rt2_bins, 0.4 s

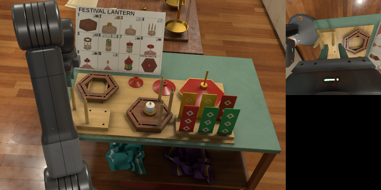R 421 302 201, 0 0 -100, 88 47 0, 34. Base. Camera -237 -355 1039, 63 32 -71, 51 -86 6

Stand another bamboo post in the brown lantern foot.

0 128 127 105 128 128 128 177 128 128 128
